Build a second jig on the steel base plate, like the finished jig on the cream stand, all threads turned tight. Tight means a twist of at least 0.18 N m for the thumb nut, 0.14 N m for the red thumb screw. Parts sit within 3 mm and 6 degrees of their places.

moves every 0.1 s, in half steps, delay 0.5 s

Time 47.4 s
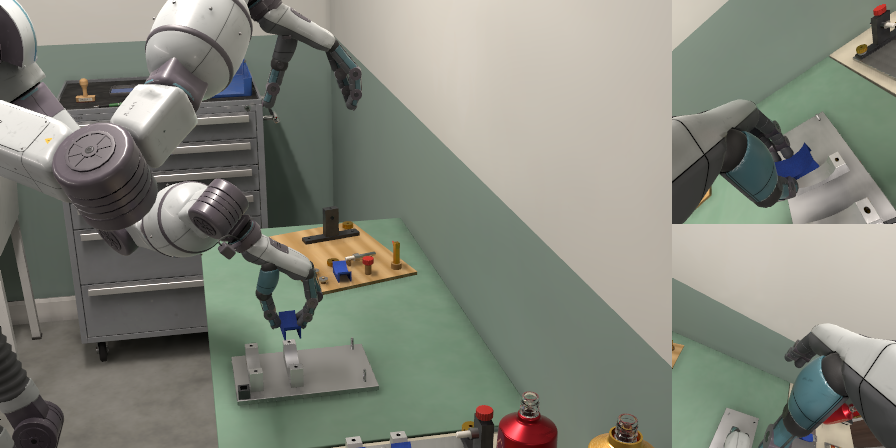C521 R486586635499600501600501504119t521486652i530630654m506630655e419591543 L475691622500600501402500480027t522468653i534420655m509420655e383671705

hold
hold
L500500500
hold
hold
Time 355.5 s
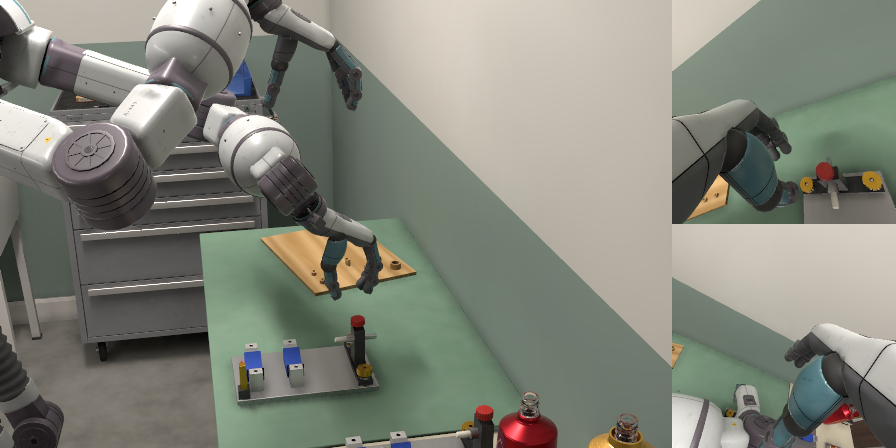C521 R486586635499600501600501504119t521486652i530630654m506630655e419591543 L503683636500600501419500442043t521474653i533410655m509410655e425618720

L500512498
L500510500
hold
hold
hold
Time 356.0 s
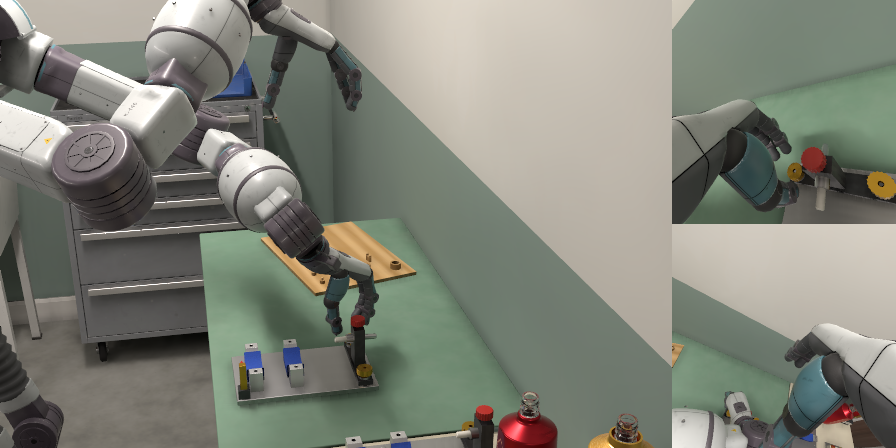C521 R486586635499600501600501504119t521486652i530630654m506630655e419591543 L503698637500600501429501429043t521474653i533410655m509410655e423625714

L502514502498498500500
L504526502
L502528502
L502520500
hold
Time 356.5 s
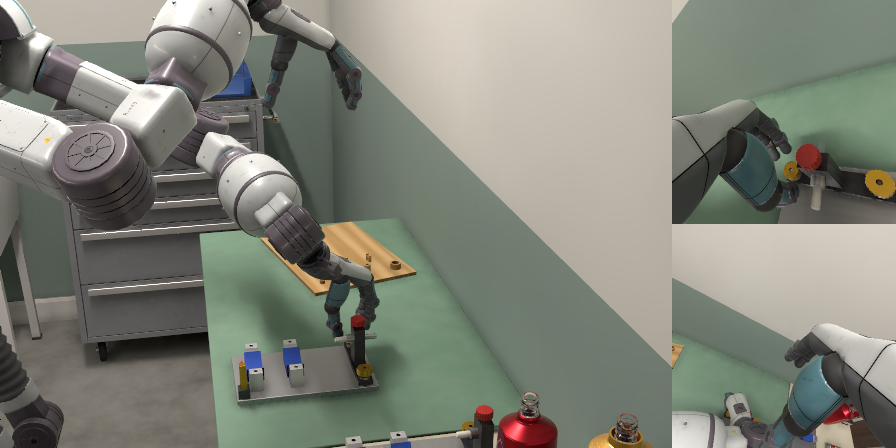C521 R486586635499600501600501504119t521486652i530630654m506630655e419591543 L503699637500600501429501430043t521474653i533410655m509410655e422625713

L500504500
hold
hold
Lt500498500i500503500m500502500
Lt500495500i500506500m500506500
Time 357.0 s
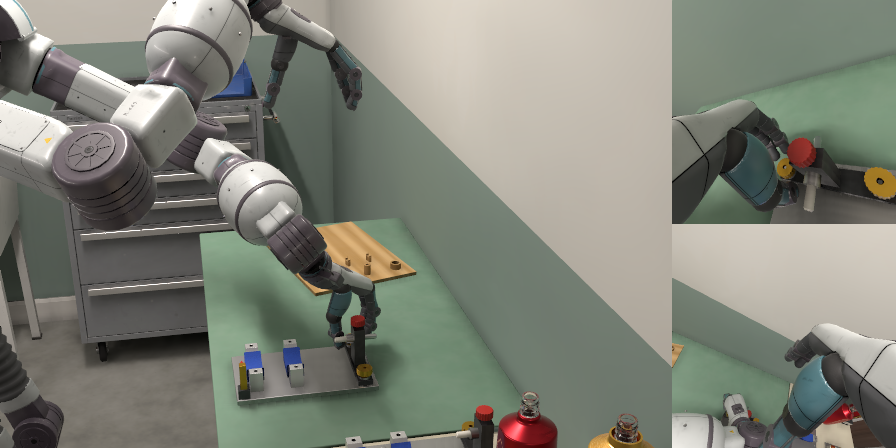C521 R486586635499600501600501504119t521486652i530630654m506630655e419591543 L504705637500600500430500429043t521474653i533410655m509410655e421628712

Li500507500
Lt500496500i500507500m500506500
Lt500496500i500507500m500506500
Li500507499m500506499
Lt500496500i500507499m500506499
Lt500496500i500501499m500505500
Lt500496500m499500500
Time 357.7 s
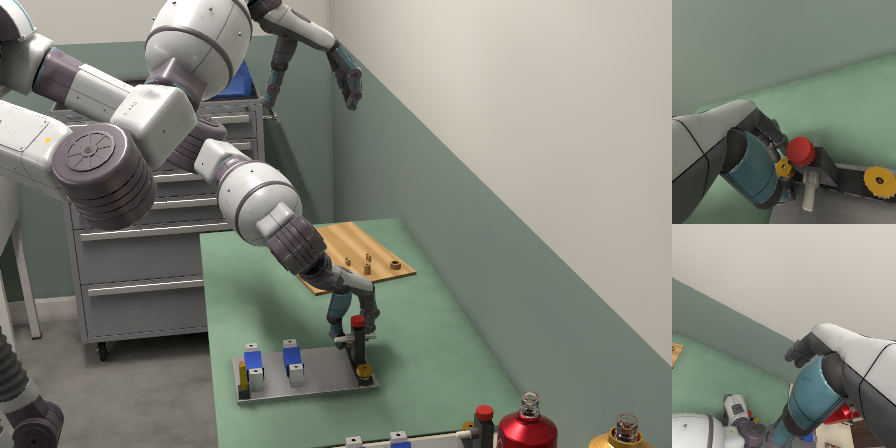C521 R486586635499600501600501504119t521486652i530630654m506630655e419591543 L504705638500600500430500429033t521469653i533417655m509416655e421628712

Lt500496500m500499500
Lt500494498i499505499m500504498
Lt501483495i498511497m500511496
Lt502479493i498514496m499514495
Lt502478493i498514496m499513495
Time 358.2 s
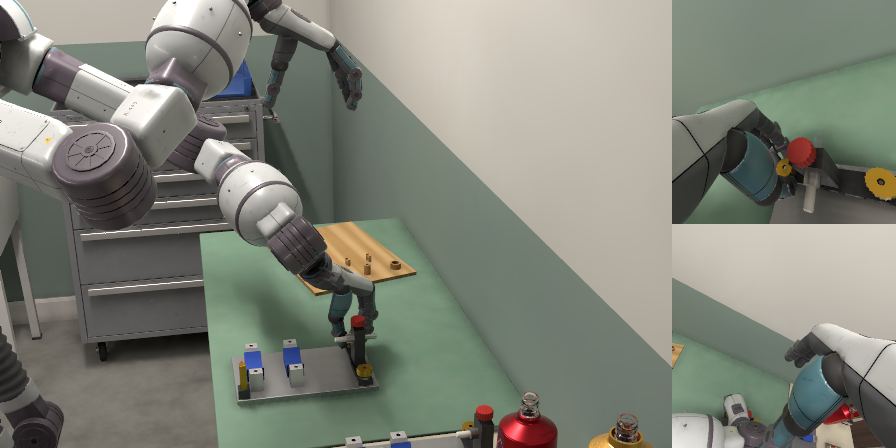C521 R486586635499600501600501504119t521486652i530630654m506630655e419591543 L504705638500600500430501429021t522464653i534422655m509423655e421628712

Lt503475491i498514495m499514494
Lt503471489i498515494m499515493
Lt504470488i497516494
Lm499516493
Lt503471489
hold
L498498500500508500500
L498500500500516500500
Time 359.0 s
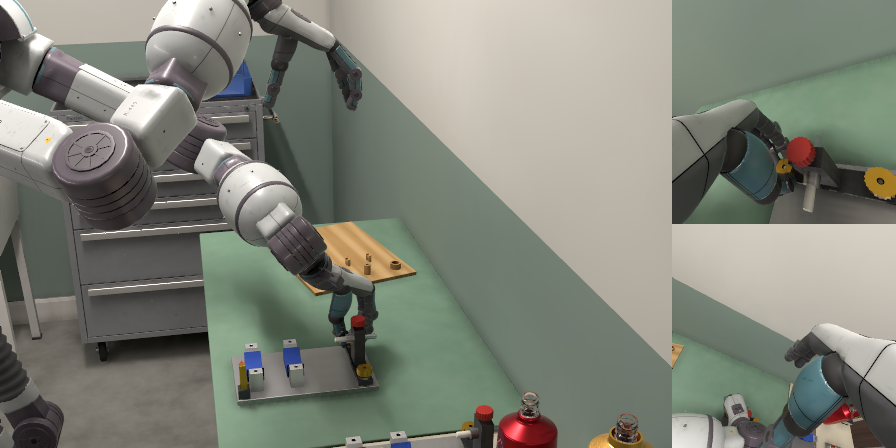C521 R486586635499600501600501504119t521486652i530630654m506630655e419591543 L504705638500600501430501429017t521461652i533423654m509424654e421628712

L498500500500522502500e503490524
L498498500500524502500
L498498498500526500500
L498500498498526500500
L498498498498526500500
L500498498498522500500t498471489i498518494m499513494
L500500496500516500500
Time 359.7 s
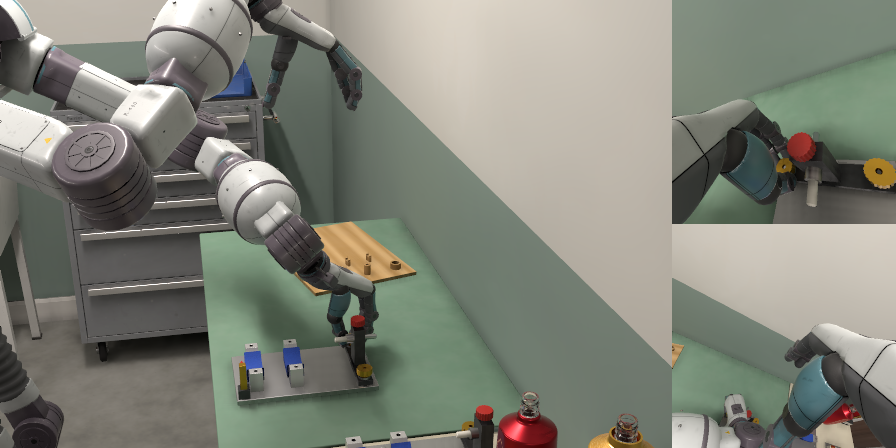C521 R486586635499600501600501504119t521486652i530630654m506630655e419591543 L504705638500600501421501438017t523461653i533423654m509425654e421626717

L498498496500512500500
L498498498500510500500
L500500498498508500500
L500500496498508500500t496471489
L498498496500508500500e505490507
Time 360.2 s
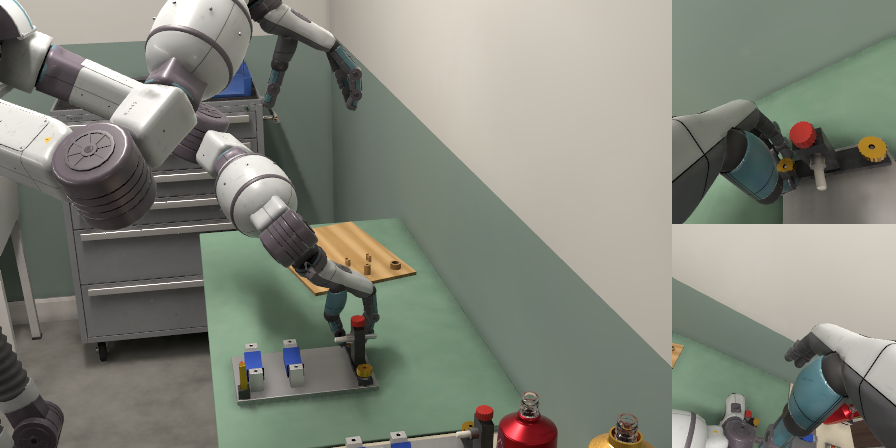C521 R486586635499600501600501504119t521486652i530630654m506630655e419591543 L504705638500600501410501456016t526461653i533422654m509426654e421626723

L500498496500510500500
L500500496500510502500t495471489
L498498498500508502500
L498498498500508500500
L500500496500508500500
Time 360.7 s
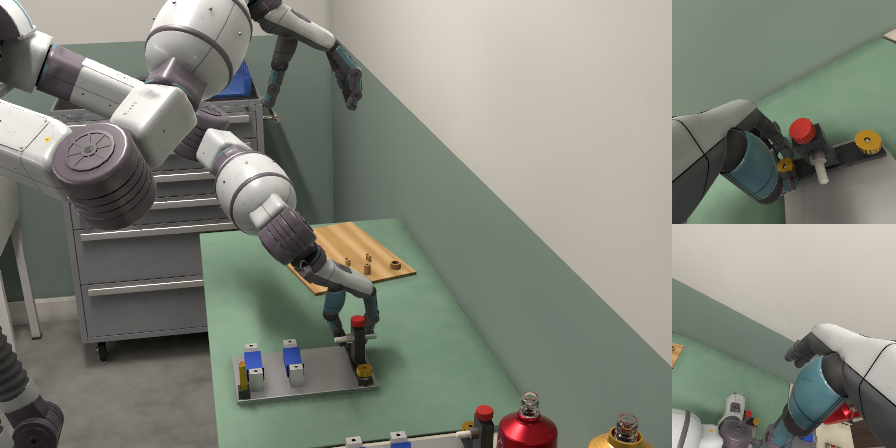C521 R486586635499600501600501504119t521486652i530630654m506630655e419591543 L504705638501600501407501463016t525461653i533422655m508426654e422625726

L500500498498508500500t494471489
L498498498498510500500
L498500498500510500500
L500500498500508500500
L498498498500508500500
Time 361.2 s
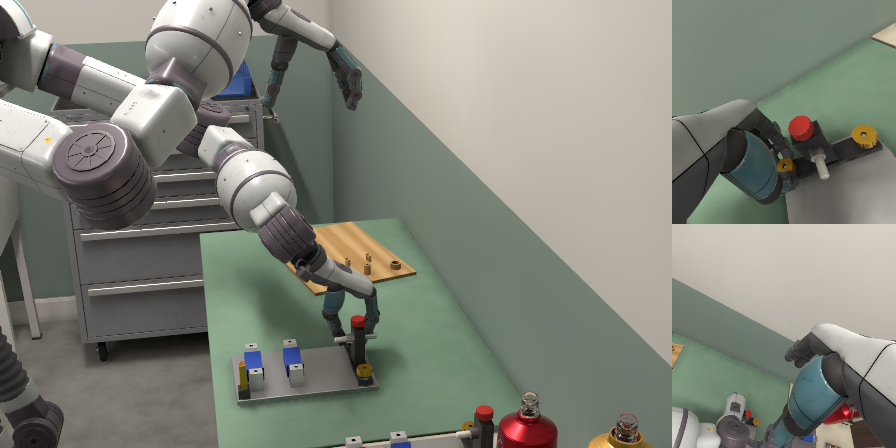C521 R486586635499600501600501504119t521486652i530630654m506630655e419591543 L504705638500600501405501469016t525461653i533422655m508426654e422624727

L498498498500510502500t493471489i498518494
L500500498500510502500
L498500498500508500500
L498498498500508500500
L498500498500510500500
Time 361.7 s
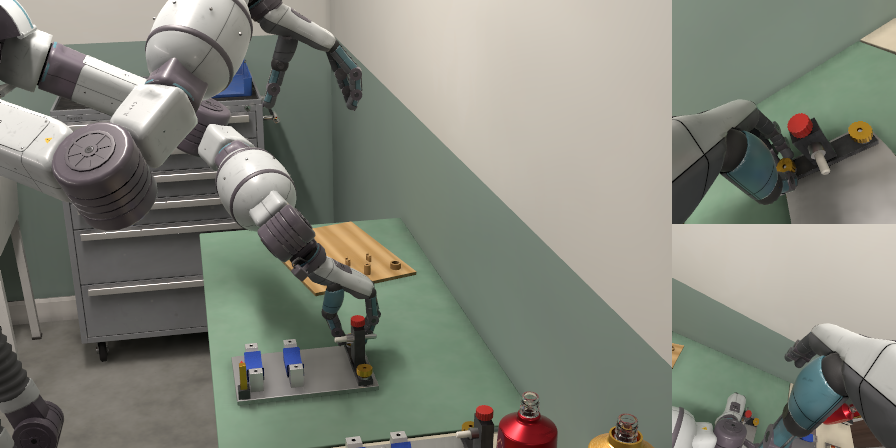C521 R486586635499600501600501504119t521486652i530630654m506630655e419591543 L504705638501600501403501475016t524461653i533422655m508426654e422624730

L498500498500510500500
L498498500500510500500
L500498500500510500500t492472488
L500500498498508500500
L500498498498508500500
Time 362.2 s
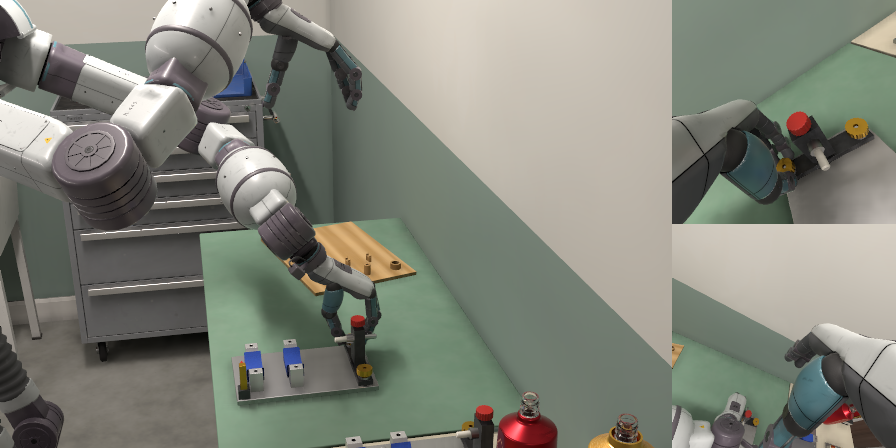C521 R486586635499600501600501504119t521486652i530630654m506630655e419591543 L504705638500600501402500482016t524461653i534423655m508426654e422623731

L500498500500510500500
L500498500500510500500
L500498500500508500500
L500498500500508500500
L500498500500510502500
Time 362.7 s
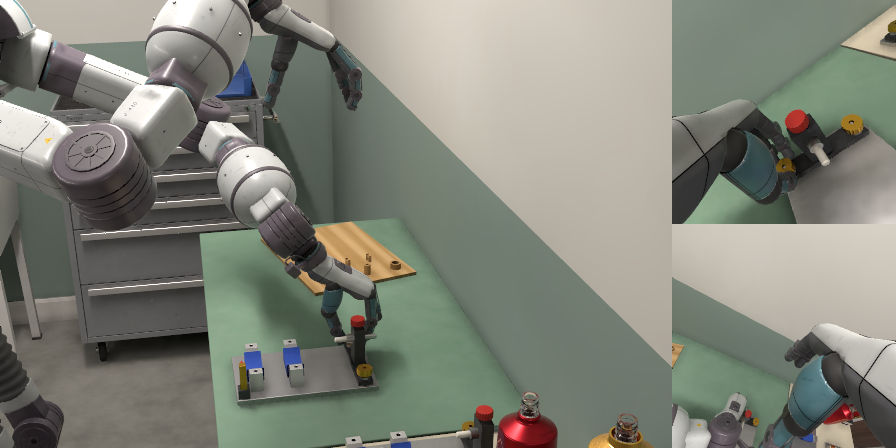C521 R486586635499600501600501504119t521486652i530630654m506630655e419591543 L504705638501600500401501488016t523461652i534424654m508425654e421623733

L500498500500510502500t491472489i497516494e503488506
L500498500500510500500
L500500500500498500500
hold
hold
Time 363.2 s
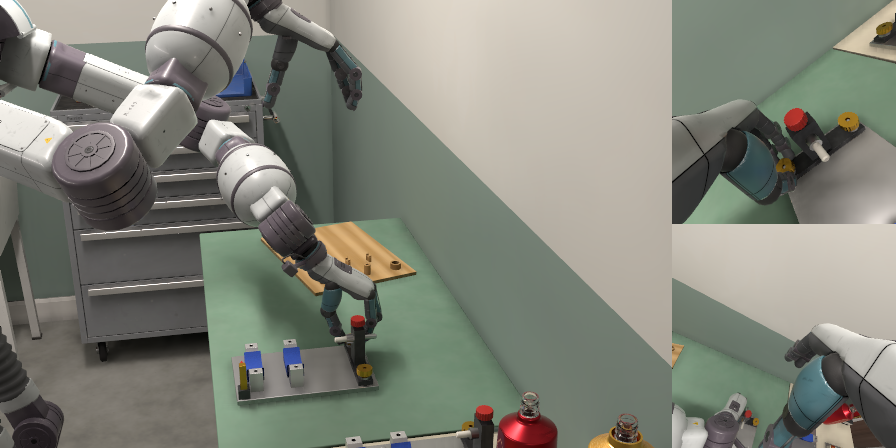C521 R486586635499600501600501504119t521486652i530630654m506630655e419591543 L504705638501600501400501495016t524461652i534424654m508425654e421622735

R500500500
hold
Lt496479493i497512496m500510496
Lt497493498i499504499m500503499
Lt500501500i500499500m500499500
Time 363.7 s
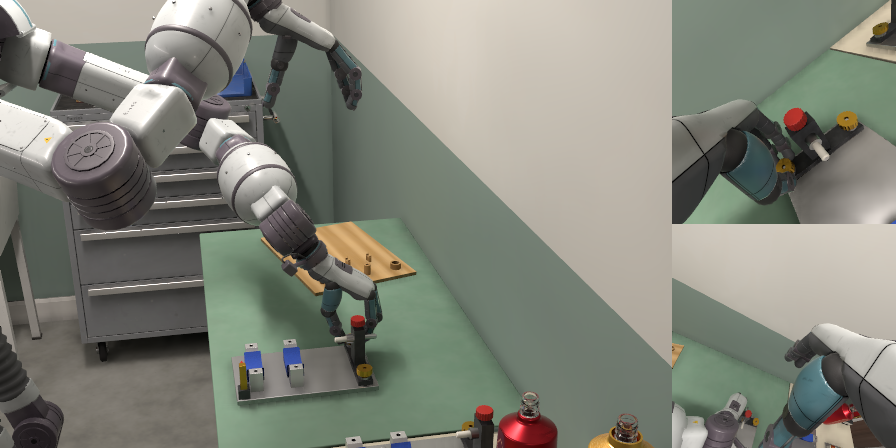C521 R486586635499600501600501504119t521486652i530630654m506630655e419591543 L504705638500600501400500495016t523461652i535424654m508425654e422622734

hold
Lt499500500m500499500
L500500500500502500500t499500500i500500499m500499500
Lt499502500i500498500m500497500
Lt498507500i500493500m501491500
Lt498511500i500488500m501487500
Lt498507500i499492500m501490500
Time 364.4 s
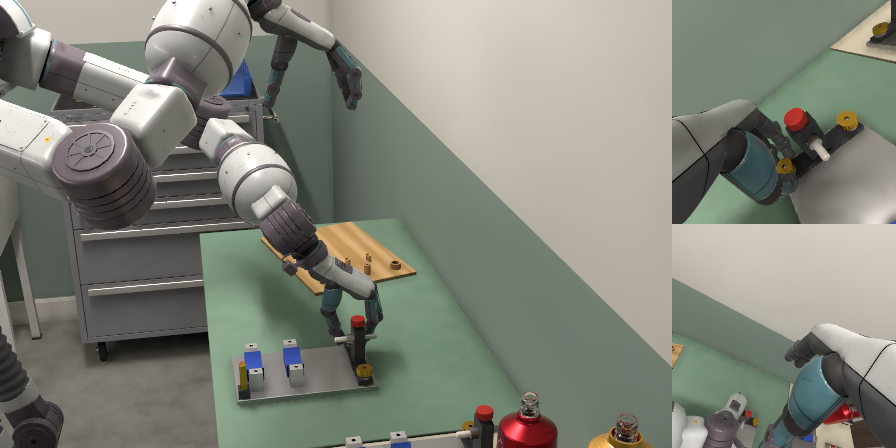C521 R486586635499600501600501504119t521486652i530630654m506630655e419591543 L504705638500600501400500496019t524463653i535422655m508424654e422622735

Lt499503500m501496500
hold
hold
Lm500501500
hold
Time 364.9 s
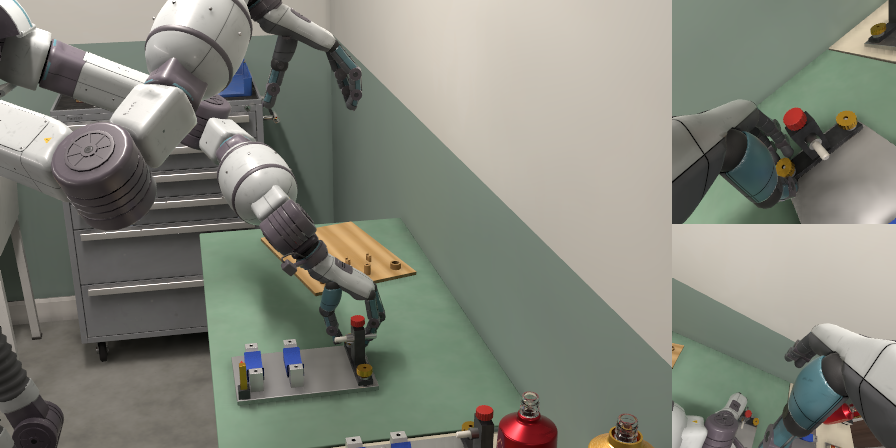C521 R486586635499600501600501504119t521486652i530630654m506630655e419591543 L504705638500600501400500497038t522472653i535413654m508413654e422622735

hold
L500488500
L500476500
L500468500
L498468500
L493464505
L487460511500498500500
L474456519500496500500
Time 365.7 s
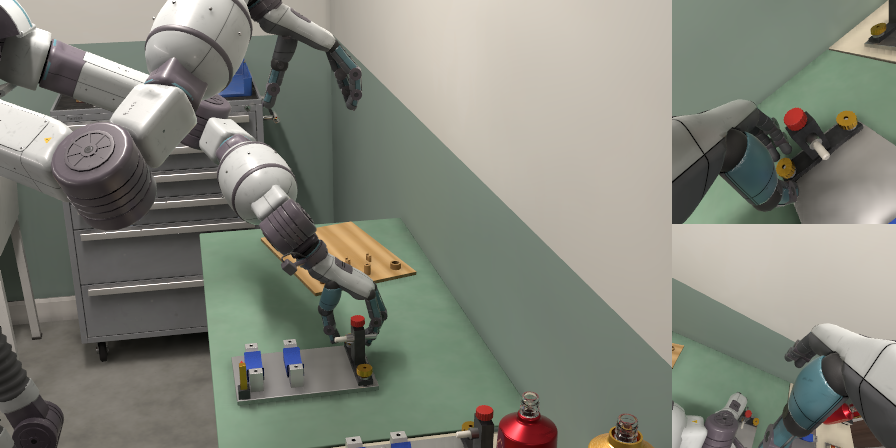C521 R486586635499600501600501504119t521486652i530630654m506630655e419591543 L504703638500600501400500497041t521473653i534411654m509412654e422621736

L461452528500494502500e497478546
L448448539500494502500e494474556
L439444548500492502500e487476565
L432444551500492502500e481480568
L430450553500494502500e479480566
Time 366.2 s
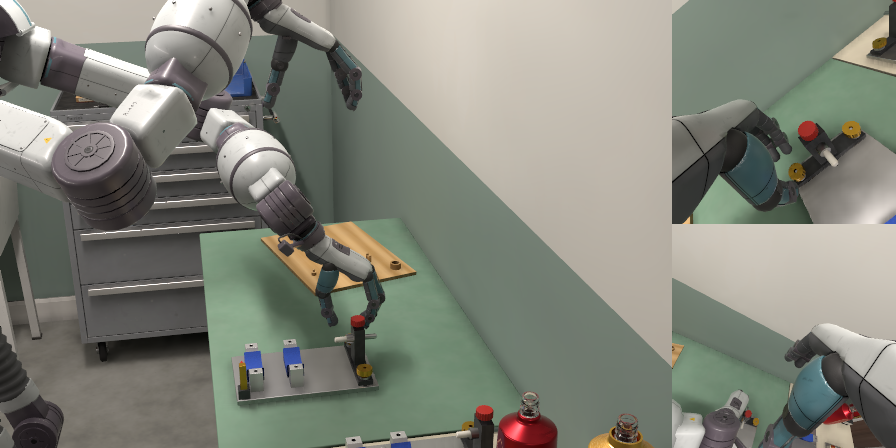C521 R486586635499600501600501504119t521486652i530630654m506630655e419591543 L501693640501600500400501496041t521473653i534411654m509412654e422617741

L432456551502494502500e480482560
L439462546502494502500e481484552
L448470539502494502500e484488543
L458474532500492502500e487490533
L471482523
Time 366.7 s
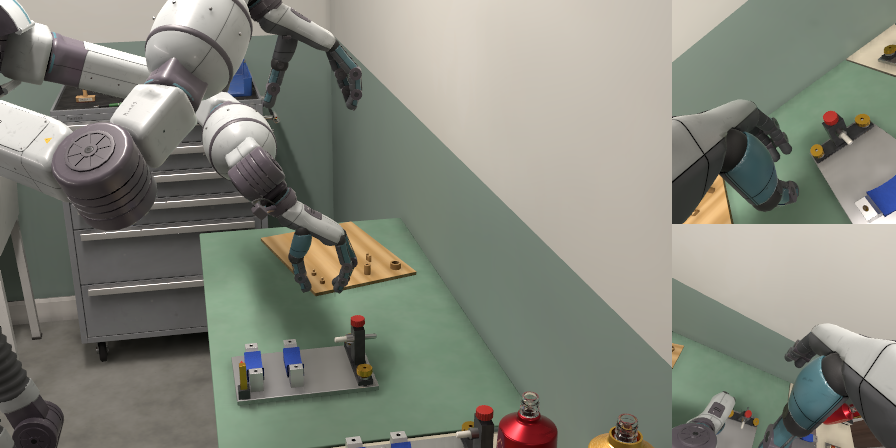C521 R486586635499600501600501504119t521486652i530630654m506630655e419591543 L486679651501600500401501489041t521473653i534411654m509412654e418611759

L482488514502496502500
L489494509
L492498503
hold
hold
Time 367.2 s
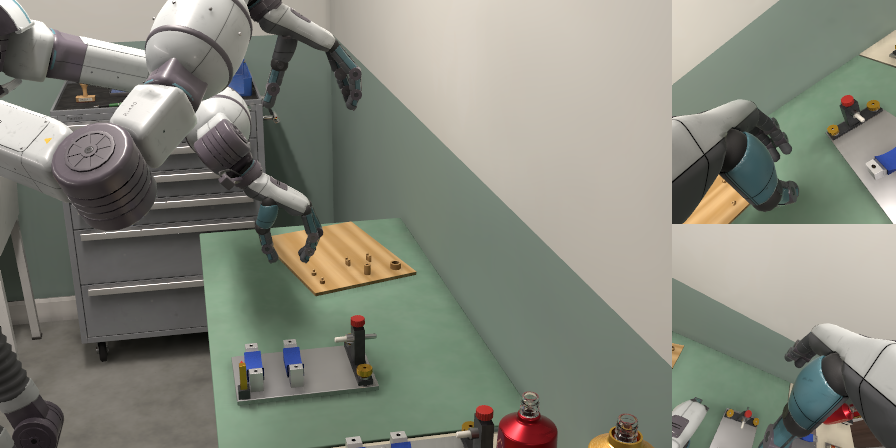C521 R486586635499600501600501504119t521486652i530630654m506630655e419591543 L471670662501600499401501483041t521473653i534411654m509412654e413608770

hold
hold
hold
hold
hold
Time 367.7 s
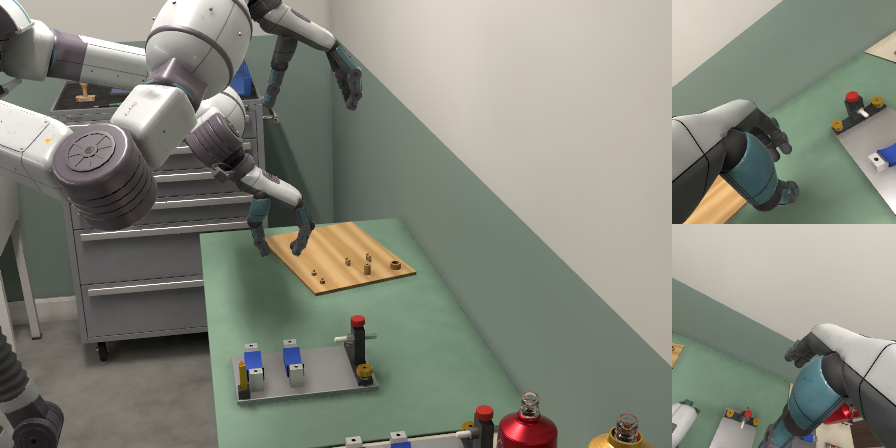C521 R486586635499600501600501504119t521486652i530630654m506630655e419591543 L469669664500600500402500482041t521473653i534411654m509412654e413608771

hold
hold
hold
hold
hold
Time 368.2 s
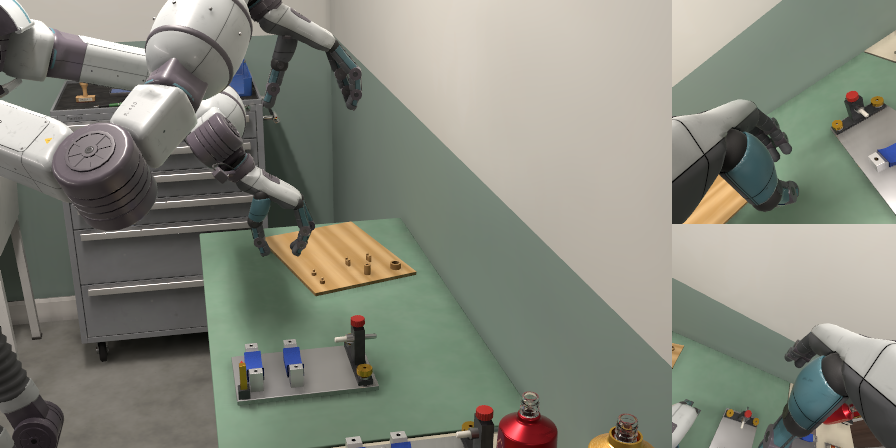C521 R486586635499600501600501504119t521486652i530630654m506630655e419591543 L469669664500600500402500482041t521473653i534411654m509412654e413608771

hold
